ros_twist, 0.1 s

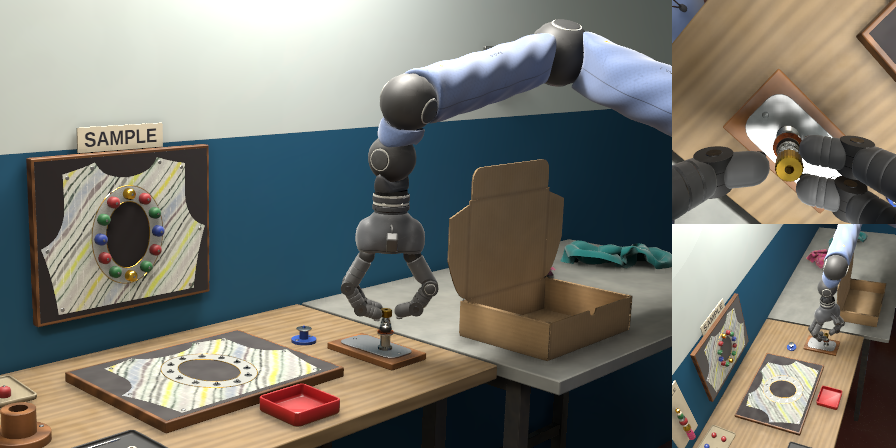R 725 36 71, 0 -1 -100, 90 44 0, 19, tips 0 -22 158, 15 20 160, -15 20 160. Camera 10 1419 526, 50 -84 -19, -86 -51 2

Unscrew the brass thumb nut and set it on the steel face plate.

twist: {linear: {x: 0.000, y: 0.000, z: 0.000}, angular: {x: 0.01, y: 0.01, z: 0.29}}
gripper: {position: 0.010}
thumb: {thumb_x: 0.000, thumb_y: 0.024, thumb_z: 0.000}
index: {index_x: 0.000, index_y: -0.027, index_z: -0.006}
middle: {middle_x: 0.000, middle_y: -0.026, middle_z: 0.000}
